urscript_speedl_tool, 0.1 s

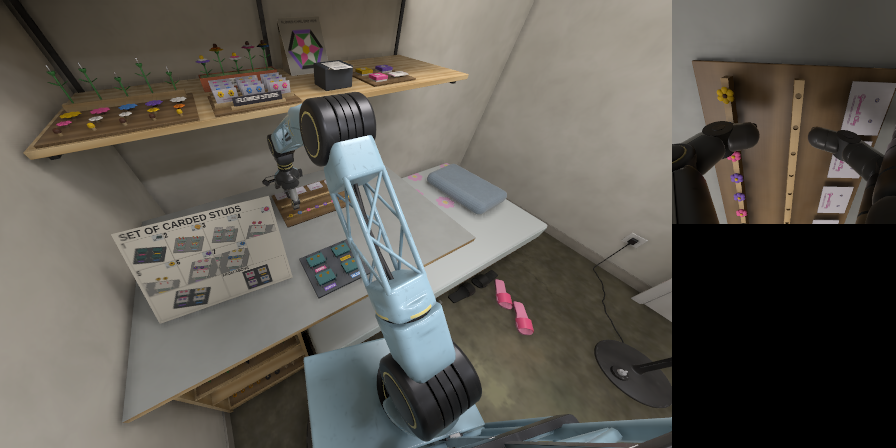R -202 668 780, 0 100 1, -46 -1 89, 48, tips 0 -37 158, 30 122 159, 0 34 160, -30 125 157. Base. Camera 1496, 0 72 69, 100 0 0

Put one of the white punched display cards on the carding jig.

speedl(in_tool([0.035, 0.204, 0.030, 0.05, 0.00, -0.03]), a=5)
rq_move(175)
set_thumb([0.000, 0.000, 0.000])
set_index([0.000, 0.000, 0.000])
set_middle([0.000, 0.000, 0.000])
set_ring([0.000, 0.000, 0.000])
set_base([0.000, 0.000, 0.00])
